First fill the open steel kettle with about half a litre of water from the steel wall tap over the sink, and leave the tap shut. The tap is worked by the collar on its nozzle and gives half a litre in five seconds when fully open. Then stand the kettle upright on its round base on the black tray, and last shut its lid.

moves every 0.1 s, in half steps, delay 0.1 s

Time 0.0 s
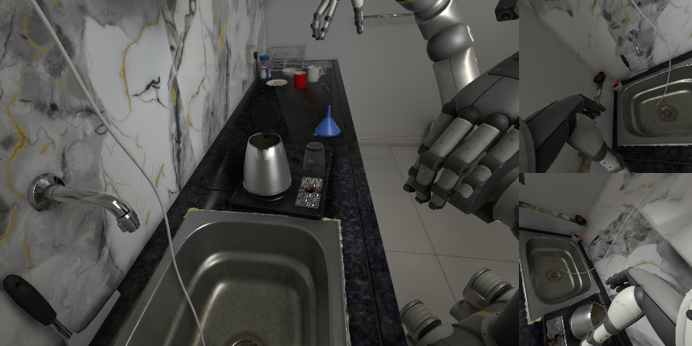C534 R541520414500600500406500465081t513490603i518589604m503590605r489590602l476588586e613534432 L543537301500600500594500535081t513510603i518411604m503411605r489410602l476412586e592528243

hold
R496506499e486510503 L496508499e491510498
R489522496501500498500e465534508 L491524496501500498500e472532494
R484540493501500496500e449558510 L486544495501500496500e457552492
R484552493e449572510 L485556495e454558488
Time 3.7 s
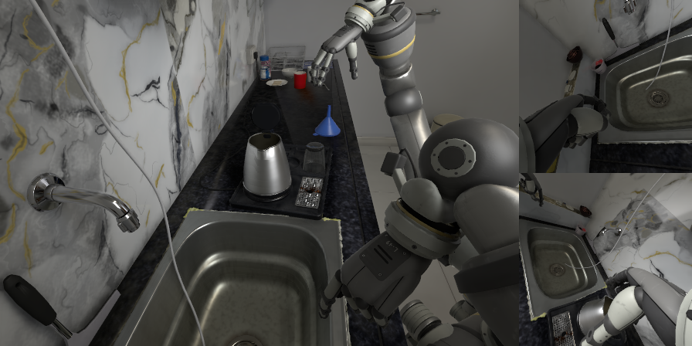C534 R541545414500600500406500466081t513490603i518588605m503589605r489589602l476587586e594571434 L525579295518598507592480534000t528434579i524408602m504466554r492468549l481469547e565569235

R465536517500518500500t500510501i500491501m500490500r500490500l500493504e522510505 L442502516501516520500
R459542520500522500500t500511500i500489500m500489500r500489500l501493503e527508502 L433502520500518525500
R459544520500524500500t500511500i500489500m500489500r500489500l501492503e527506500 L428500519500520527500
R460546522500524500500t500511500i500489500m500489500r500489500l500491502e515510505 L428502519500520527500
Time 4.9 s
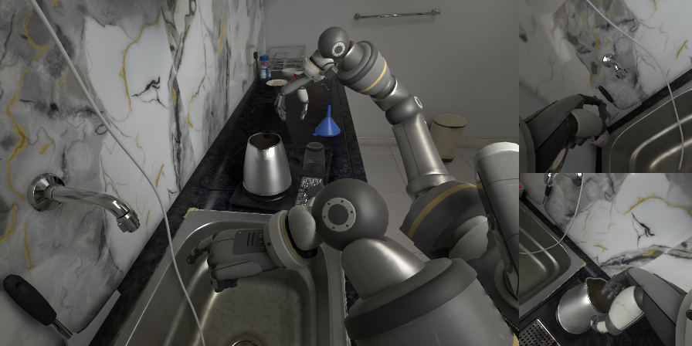C534 R516572426500600500401500514035t513515604i518563606m503563605r490563602l477565591e598578437 L481580307469595509595532494000t528435579i524408602m504466554r492468549l482469546e555582242

R463540519500520500500m500499500 L427504519500520527500
R469534516500518500500 L427502519500520527500
R480520511500512500500 L436500517500518525500
L446502513501514520500
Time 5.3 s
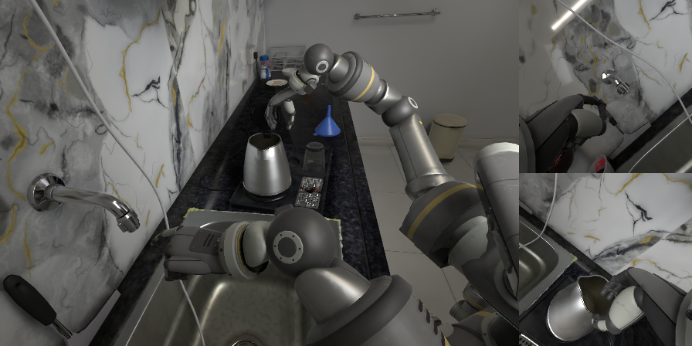C534 R508581431500600500405501531032t513517604i518561605m503562605r490562602l477564591e595579438 L462580312451586516583551478000t528435579i524408602m504466554r492468549l482469546e551588246

L467502508501508512500
L488502503501504506500
hold
L500500500500500500500
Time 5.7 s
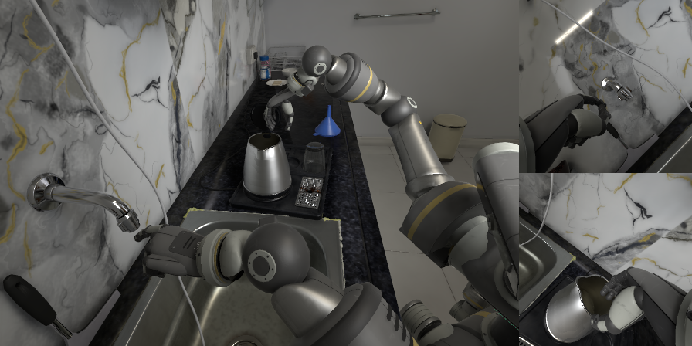C534 R507581431500600500405500531033t513517604i518561605m503562605r490562602l477564591e595579438 L456580313446582519577558474000t528435579i524408602m504466554r492468549l482469546e549591249

hold
R500502500
R500512498
R498528500
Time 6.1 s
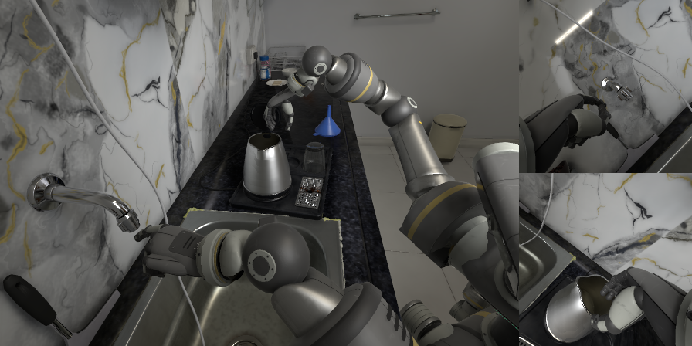C534 R507582431500600500405500531033t513517604i518561605m503562605r490562602l477564591e595579438 L456580313446582519578557474000t528435579i524408602m504466554r492468549l482469546e549591249

R498542500
R500548500
R502546500502498501500
R506538499
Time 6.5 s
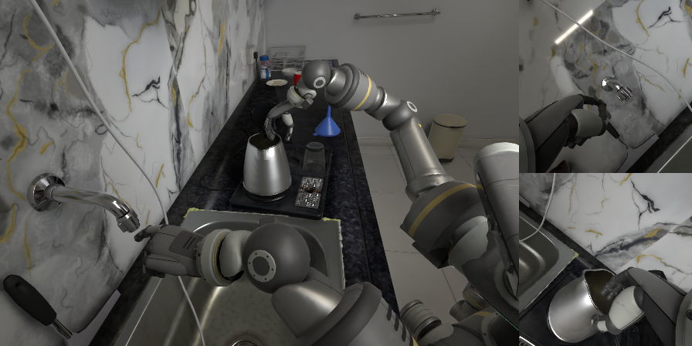C534 R507591431500600500405500531033t513517604i518562605m503562605r490562602l477564591e597583440 L456580313446582519578557474000t528435579i524408602m504466554r492468549l482469546e549591249

R508534498500500500500
R508534498
R508534498
R508534498
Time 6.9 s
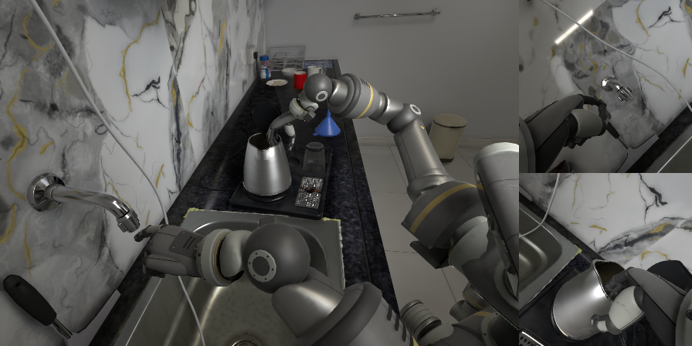C534 R508599430500600500405500531033t513517604i518562605m503562605r490562602l477564591e601587440 L456580313446582519578557474000t528435579i524408602m504466554r492468549l482469546e549591249

R508530498
R508526498
R504516499
hold
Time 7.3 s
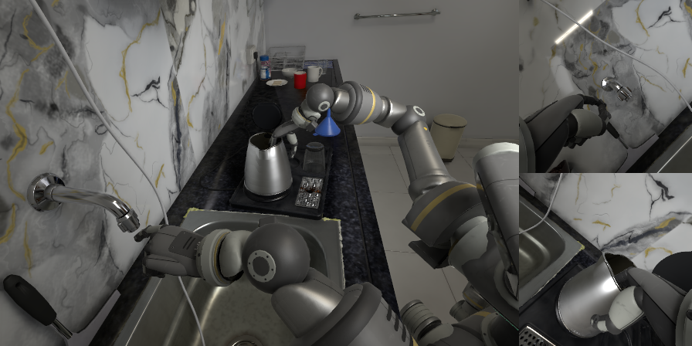C534 R510605430500600501405500530033t513517604i518562605m503562605r490562602l477565591e604588441 L456580313446582519578557474000t528435579i524408602m504466554r492468549l482469546e549591249

hold
Rl499499501
Rt500501500i500498500m500499500r500499500
Rt500504500i500495500m500496500r500495500l500499500
Rt500505500i500494500m500495500l500501500
Ri500494500m500495500r500495500
Rt500504500i500494500m500495500r500495500
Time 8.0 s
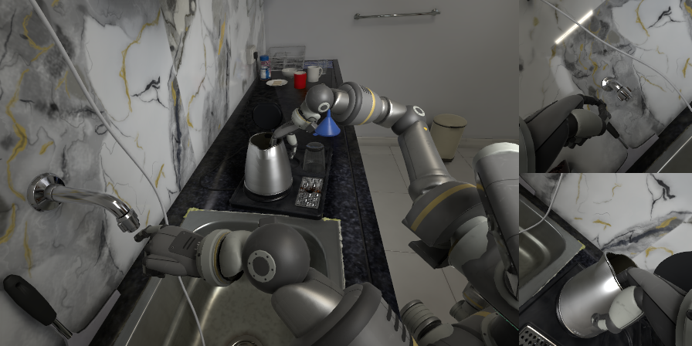C534 R510605430500600501405500530026t513520604i518558606m503559605r490559602l477565592e604588441 L456580313446582519578557474000t528435579i524408602m504466554r492468549l482469546e549591249

Rt500504500i500494500m500495500r500495500
Rt500504500i500494500m500495500r500495500
Rt500504500i500494500m500495500r500494500
Rt500504500i500494500m500495500r500495500
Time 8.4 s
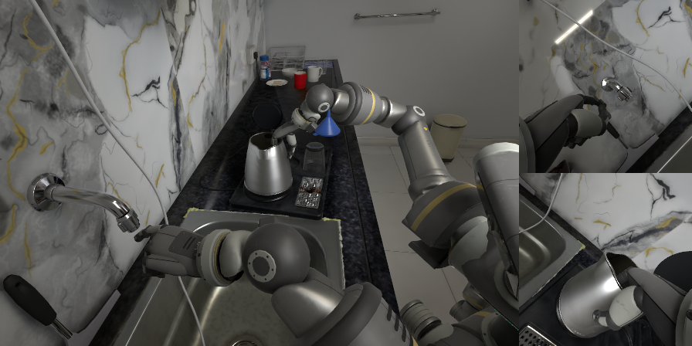C534 R510605430500600501405500530015t513524604i518551606m503553605r490553602l477566592e604588441 L456580313446582519578557474000t528435579i524408602m504466554r492468549l482469546e549591249

Rt500504500i500499500m500495500r500494500
Rt500504500m500495500r500494500
Rt500504500m500495500r500494500
Rt500504500m500495500
